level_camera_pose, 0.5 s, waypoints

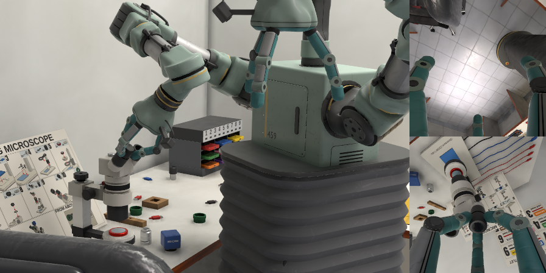R -165 331 1407, -56 77 32, -82 -55 -12, 24, tips 0 -19 146, 17 10 146, -18 10 146. L 116 132 952, 1 100 0, -50 0 87, 142, tips 0 82 147, 71 -41 147, -71 -41 147. Base. Camera 638, 0 21 98, 100 -2 0
R459583602444577532418445488024t500500500i500500500m500500500 L529533488501600500450500587142t500500500i500500500m500500500 B500500500

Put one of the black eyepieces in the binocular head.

R458583602444577532418445488031t500495500i504502500m496502500
